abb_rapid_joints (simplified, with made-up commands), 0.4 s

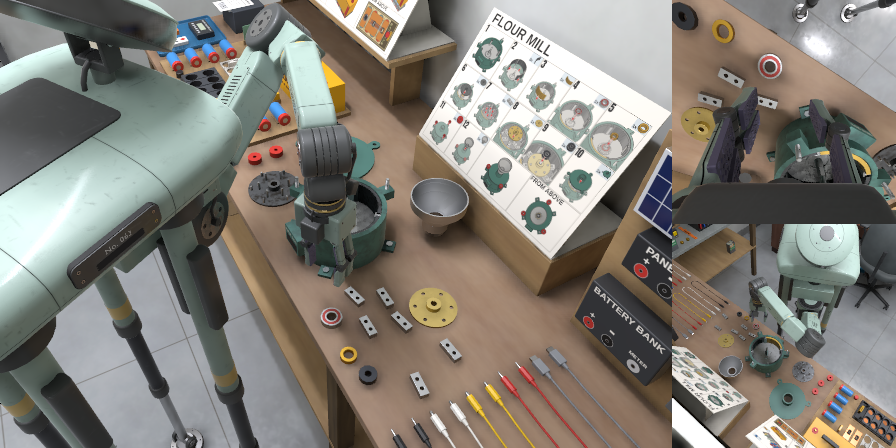R joints -7 119 58 137 48 88 -137, 285 -255 927, 1 1 -100, 0 100 1, 54. Torso joints 552. Base. Camera -224 -598 1651, 59 38 -71, 53 -85 0
MoveAbsJ [-6.7,119.2,58.1,136.7,47.9,88.4,-137.5], v10, fine, tool0;
g_MoveTo 54.0;
Set_torso [552.0];
Set_base [0.0,0.0,0.0];

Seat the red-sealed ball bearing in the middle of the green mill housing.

MoveAbsJ [6.0,107.4,68.0,140.3,62.3,89.8,-131.9], v200, fine, tool0;
